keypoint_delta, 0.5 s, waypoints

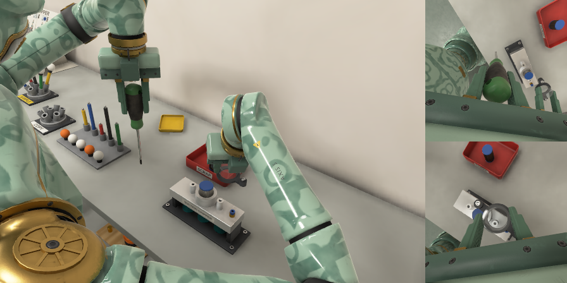R 57 427 520, -5 88 47, 99 0 11, 44. L -149 314 571, 0 100 0, 98 0 19, 33. Base. Camera 614, 3 57 82, 100 -5 0

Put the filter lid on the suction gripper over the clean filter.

R466511467499501492482501500 L500500500468499493533499506 B500500500
